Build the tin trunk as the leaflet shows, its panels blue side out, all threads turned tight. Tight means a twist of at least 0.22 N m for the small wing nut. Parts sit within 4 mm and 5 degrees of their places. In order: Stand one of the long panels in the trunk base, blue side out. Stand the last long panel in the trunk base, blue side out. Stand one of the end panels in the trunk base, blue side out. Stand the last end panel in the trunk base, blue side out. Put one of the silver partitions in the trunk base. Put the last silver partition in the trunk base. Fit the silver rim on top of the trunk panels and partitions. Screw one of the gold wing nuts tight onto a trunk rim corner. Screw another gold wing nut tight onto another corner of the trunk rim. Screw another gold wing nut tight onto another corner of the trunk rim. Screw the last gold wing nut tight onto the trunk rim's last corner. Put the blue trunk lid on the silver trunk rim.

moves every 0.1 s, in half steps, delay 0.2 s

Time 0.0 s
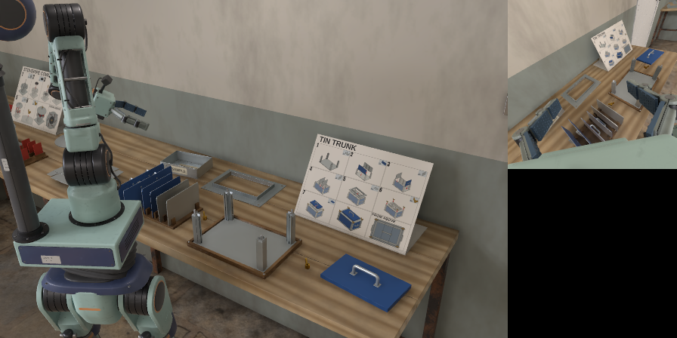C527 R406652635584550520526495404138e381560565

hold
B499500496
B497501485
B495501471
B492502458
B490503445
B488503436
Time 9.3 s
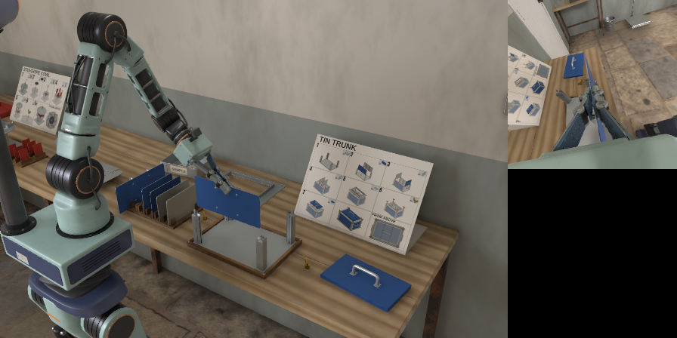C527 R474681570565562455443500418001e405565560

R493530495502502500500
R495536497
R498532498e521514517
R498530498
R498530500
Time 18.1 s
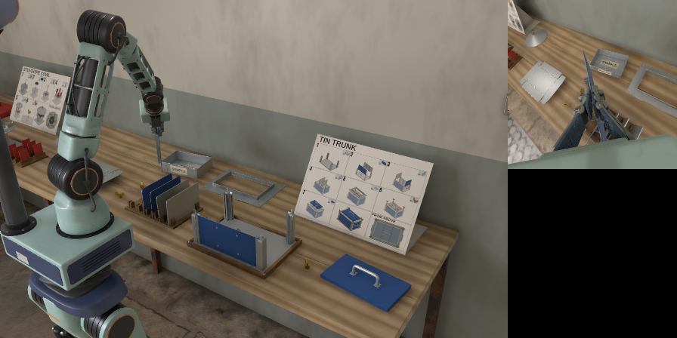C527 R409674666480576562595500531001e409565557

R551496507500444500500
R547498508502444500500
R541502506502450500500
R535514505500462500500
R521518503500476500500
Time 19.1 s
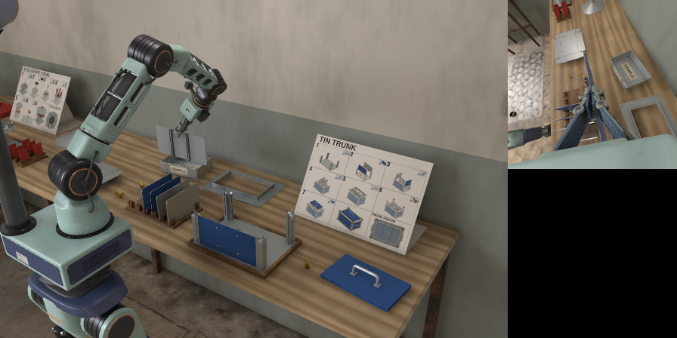C527 R425676669447576538557500582001e431583571

hold
B500499500
B499496500
B499492500
B499488500
B499485500
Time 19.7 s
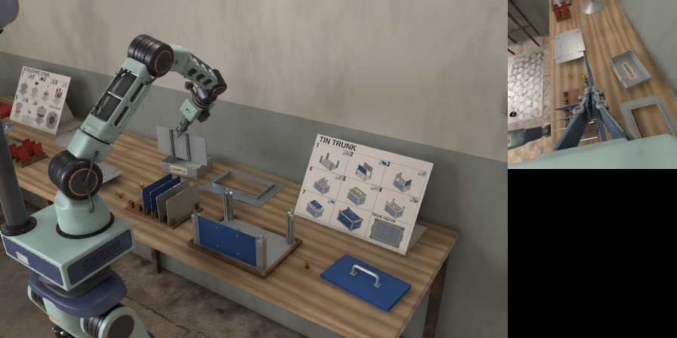C527 R426676668447576538558500582001e432583570

B498482500
B497480500
B497477500
B497474500
B497471500
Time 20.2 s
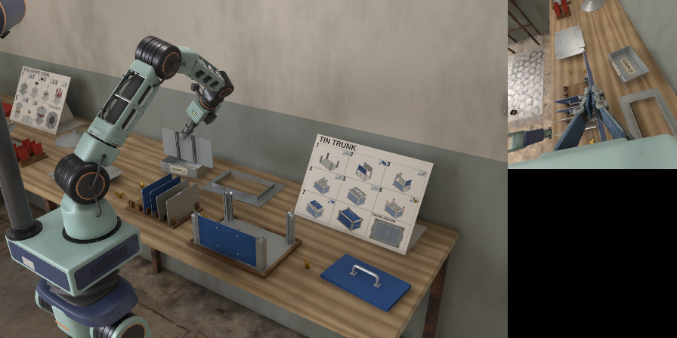C527 R433676662447576538558500582001e440583563

B497470500
B497468500
B496465500
B496464500
B496463500
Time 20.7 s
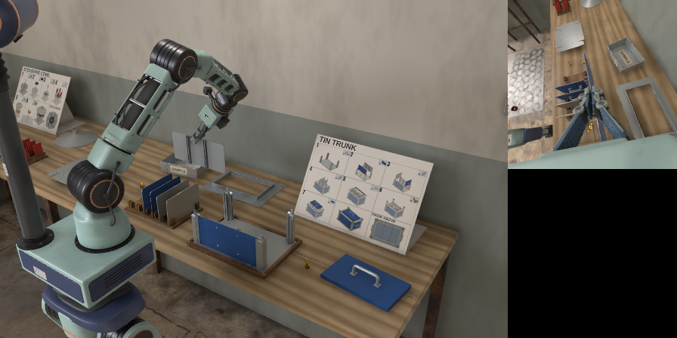C527 R446676651447576538558500582001e453583552

B496463500
B496463500
B495462500
B495462500
B496462500
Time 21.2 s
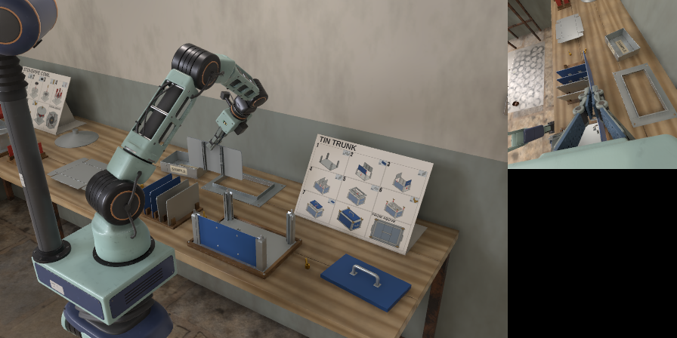C527 R461676637447576538558500582001e468583538

B496462500
B496463500
B496465500
B496466500
B497468500
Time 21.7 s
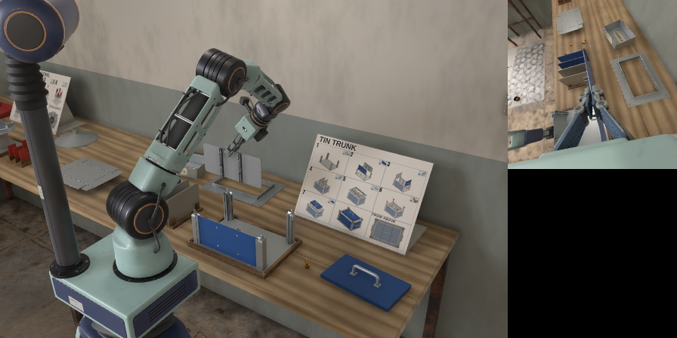C527 R477676623447576538558500582001e484583524

B497471500
B497473500
B497475500
B497477500
B498480500
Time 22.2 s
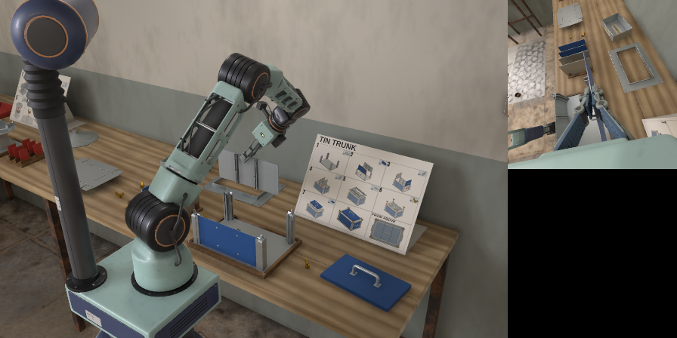C527 R490676612447576538558500582001e496583513

B498484500
B499487500
B499489500
B499493500
B499496500
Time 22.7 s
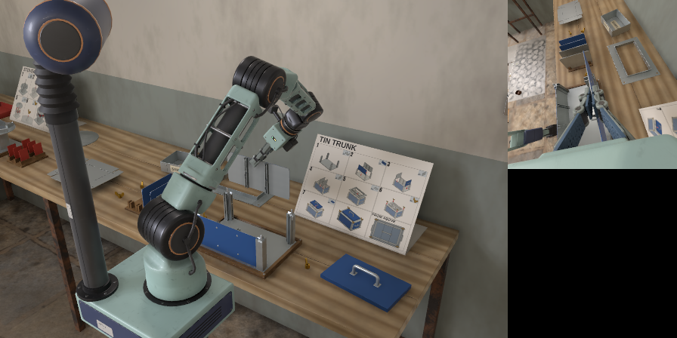C527 R497676605447576538558500582001e503583508

hold
hold
hold
R496514503e497504510
R495530505e495510521
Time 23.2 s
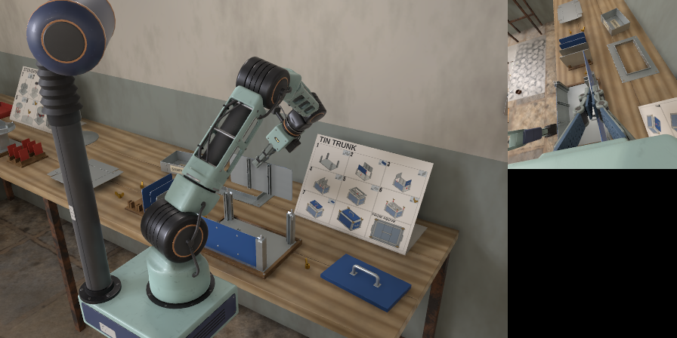C527 R498676604447576538558500582001e503583507

R493536507e499514520
R495536507500500500500e506516515
R497532505e508516513
R496530503
R498528500
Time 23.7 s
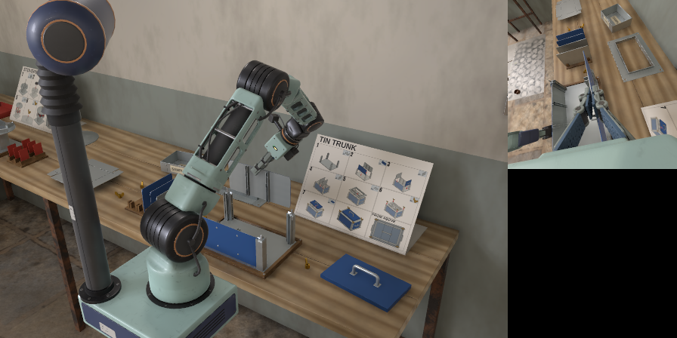C527 R497685606446575538557500582001e504587511

R500530498500500502500
R500540500
R502554500500500500500
R500566500
R500572500
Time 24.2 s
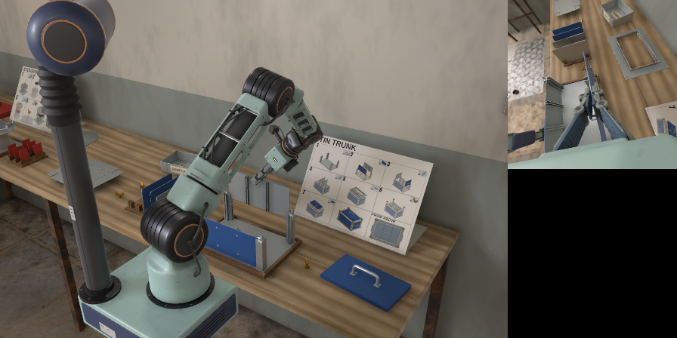C527 R496696606446575538557500582001e507592514

R500568500
R500562498
R500544500e502524518
R500528500e494514517
hold
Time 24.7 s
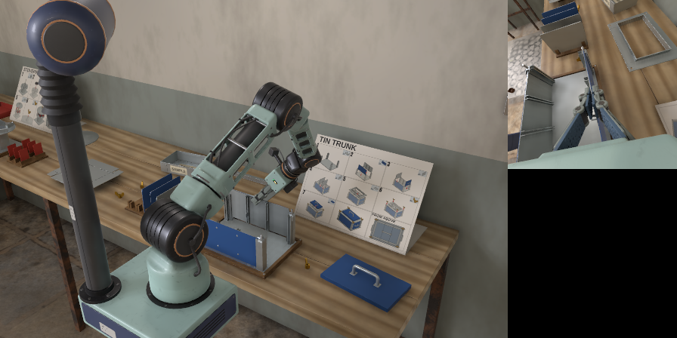C527 R497714606446575538557500582001e511602520

R500502500
hold
hold
R500500498500500500516
hold
R500500500
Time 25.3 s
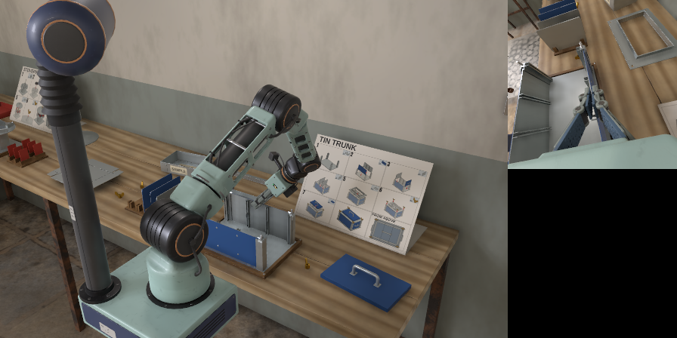C527 R496715606446575538557500582002e511603521

hold
hold
hold
R500484500
R500454500
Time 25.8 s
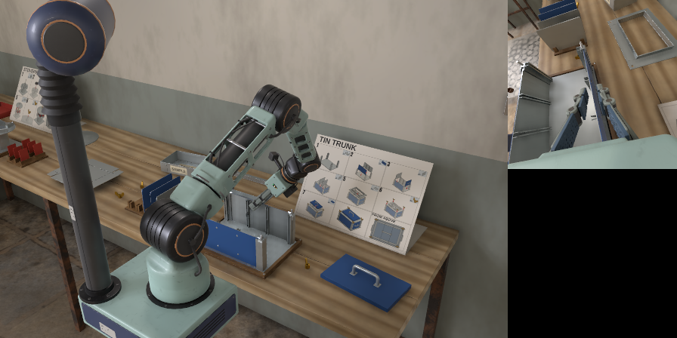C527 R496715606446575538557500582022e511603521

R494428503500502500500
R485414506500508500500
R464428517500520500500
R434456531500534500500
R415482542500544500500
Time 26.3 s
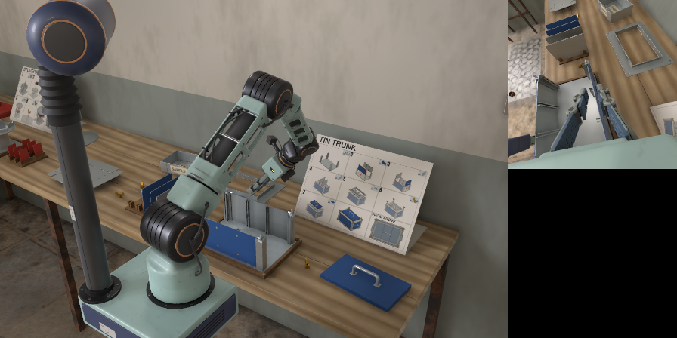C527 R493697608449575542564500577022e503590516

R409494545500548500500
R409498543502548500500
R407500543502550500500
R411500542500550500500
R411500541500548500500e516528526
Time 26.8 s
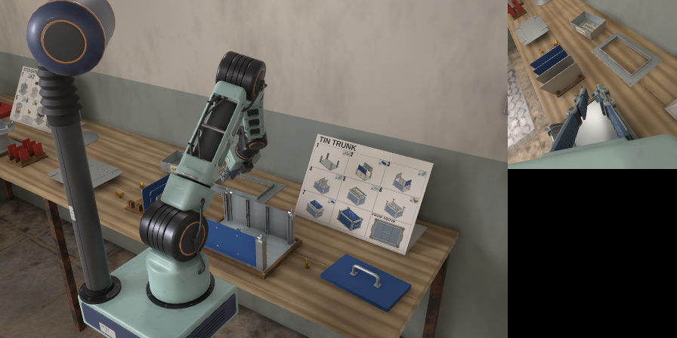C527 R468695619473575560591500542022e490581516

R413500540500550500500e506540544
R414498548502550500500e468540559
R411506544502548500503e433540568
R411510542502550500500e413546571
R413510542502550500505e401554570
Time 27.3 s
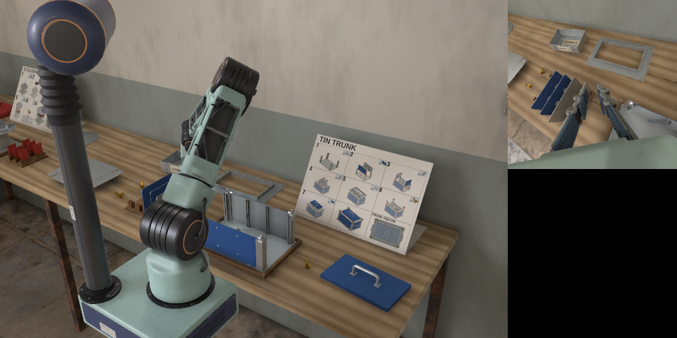C527 R443696630502576565600500496022e483590528

R411512542502550498500e390564568
R415514540502548498503e385574558
R414518538502548500500e378588549
R435524529502538500500
R464532515502520498500
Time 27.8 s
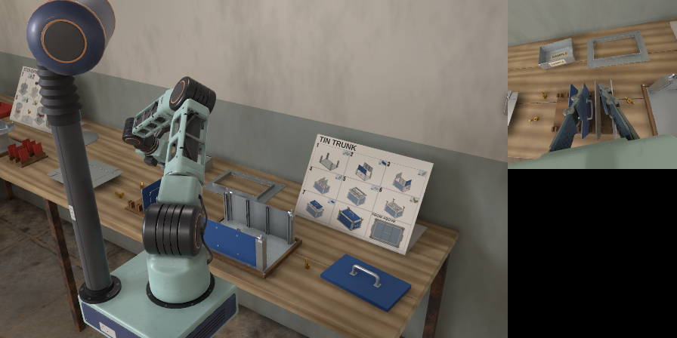C527 R418700641532576557587500451030e453609546

R487530508502508500500
R497516505
R499504504
hold
hold
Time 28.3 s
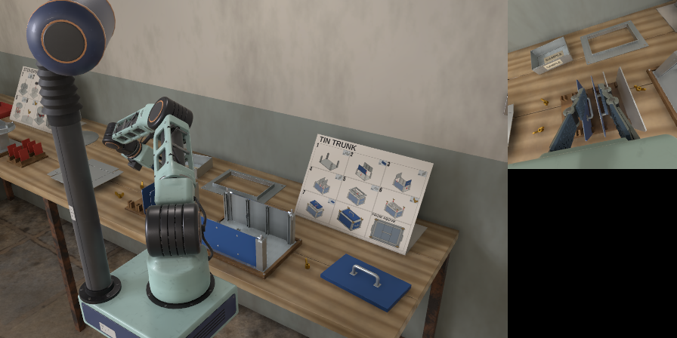C527 R413706643538575554582500442030e443618548

hold
R499520494503500504500
R498542488503498506500
R499548490503498504500
R500538498
R498526500
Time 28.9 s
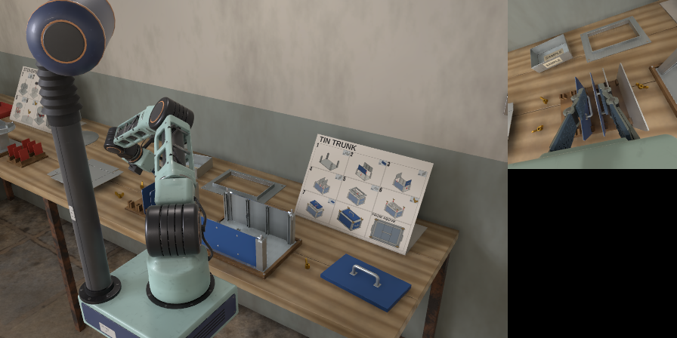C527 R413712642535575555582503443030e444620549

R500514500
hold
hold
R500500500500500500470
hold
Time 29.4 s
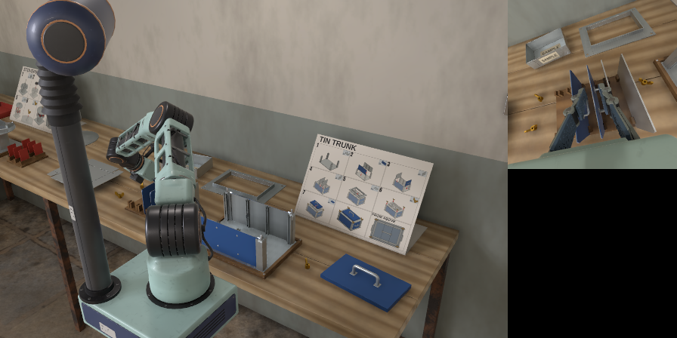C527 R413717642535575556582504443030e444622549

hold
hold
hold
hold
hold
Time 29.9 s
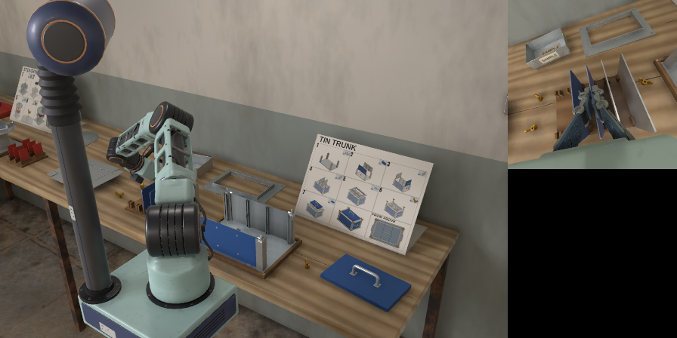C527 R413717642535575556582504443001e444622549

hold
R500494500
R502474500
R502446500e515472494
R500420500498500500500
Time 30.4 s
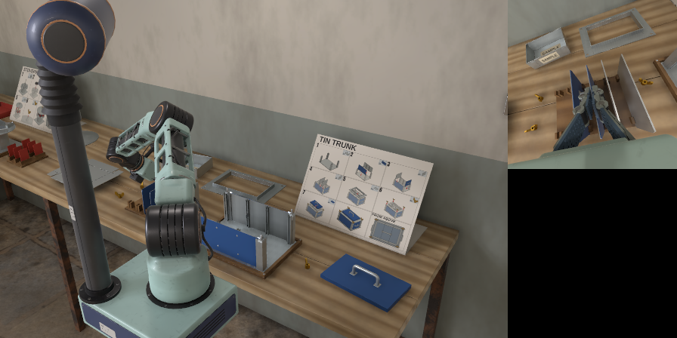C527 R413715642535575556582503443001e444620549

R500404500498502498500
R500396500
R502396500499500496500
R513400492497500496500e513454478
R528412480e529450476
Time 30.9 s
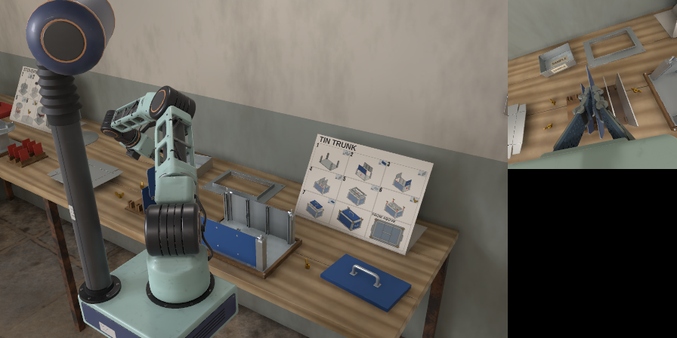C527 R413689641536575555582502443001e446608544

R553444460500502498500e548440469
R573476446e563434461
R583494440e564438455
R586498438e562442449
R586500436e557446446
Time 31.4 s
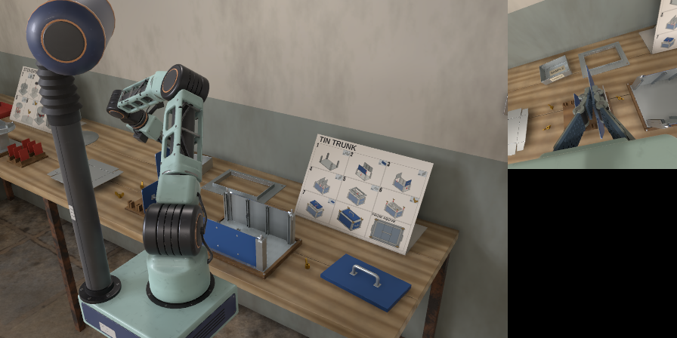C527 R428676630538575555582500443001e460591535

R584500436498500500500e551448443
R580500439e542452442
R584500436e538454436
R584498436
R586498436
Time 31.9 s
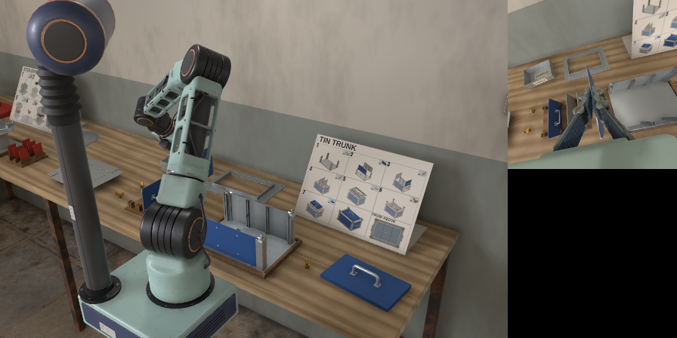C527 R452676613537575555582500443001e473577518

R584498438
R584498438
R582498438
R582500438
R584500438
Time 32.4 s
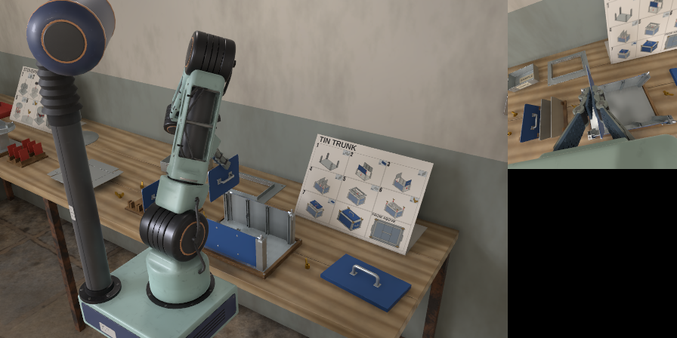C527 R475676596537575555582501443001e476565497

R584498436
R584498436
R582500438
R582500438
R577502443498500498500
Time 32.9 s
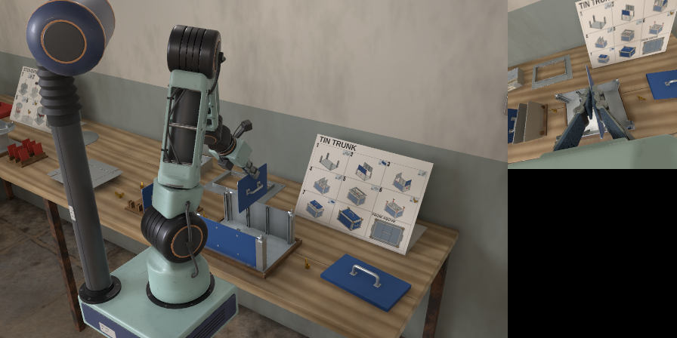C527 R499676578538575555582501443001e470559481

R555516458
R529528478
R513522492
R504510497
R500502498
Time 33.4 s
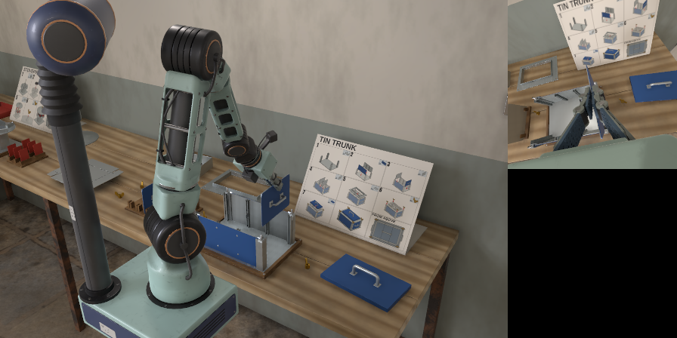C527 R512680569538575554582500443001e472559478

hold
hold
R502516500e531508506
R502532500502500498500e555516517
R502538502
R498536502502500500500
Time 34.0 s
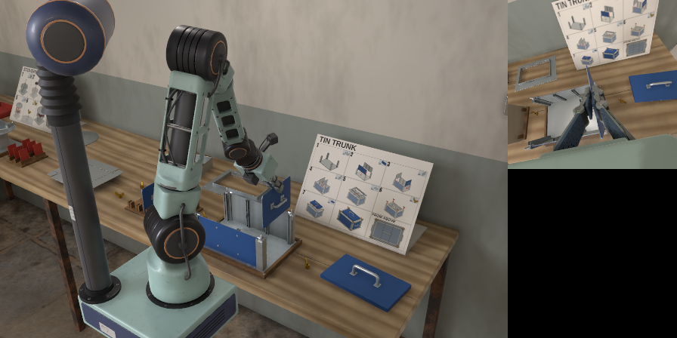C527 R512683569539575554582499443001e479561479

R498530500502500500500
R500530498
R500540498
R500552500
R500566500
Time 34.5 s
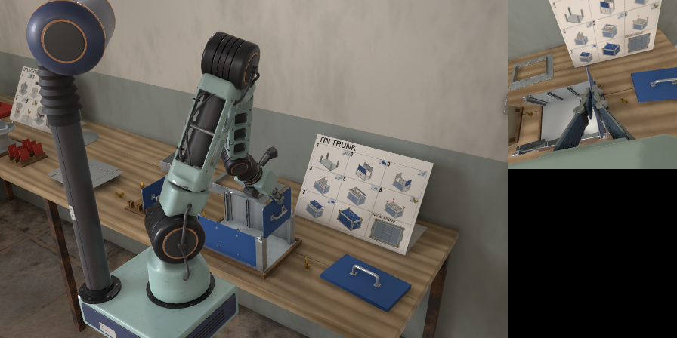C527 R512692569539574555582499443001e493567486

R500574500
R500574500
R500566498
R498550498
R500530500
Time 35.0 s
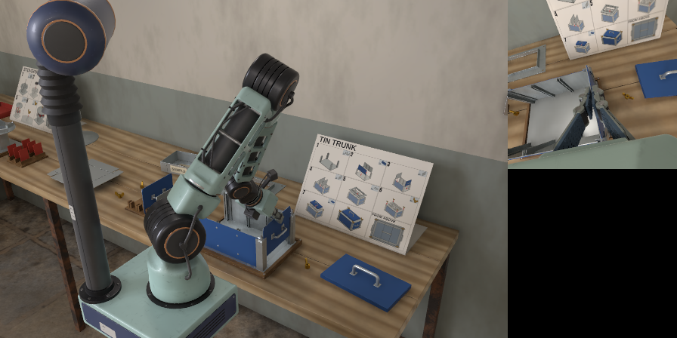C527 R512711569539574555582499443001e512584498

R500514500
hold
hold
R500472498
R500436498
